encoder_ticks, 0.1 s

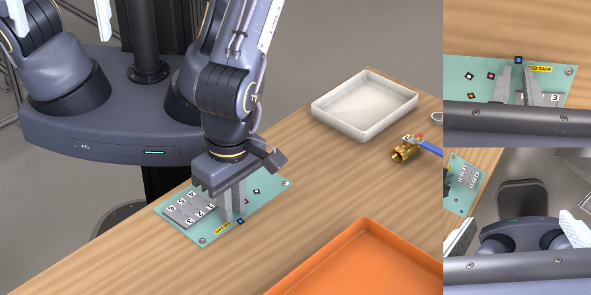R joints -52 28 -7 63 -11 104 44, 376 24 307, 0 0 -100, 0 -100 0, 110. L joints 5 18 4 112 -27 52 -111, 404 252 15, 0 0 -100, 80 -60 0, 15. Torso joints 431. Camera 1213 422 811, -76 -17 -63, -18 98 -5
1459,2363,1973,2762,1921,3231,2550,110,2110,2258,2098,3324,1736,2644,787,15,431

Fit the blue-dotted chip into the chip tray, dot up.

1459,2363,1973,2762,1921,3231,2550,110,2114,2258,2097,3321,1737,2645,780,15,431
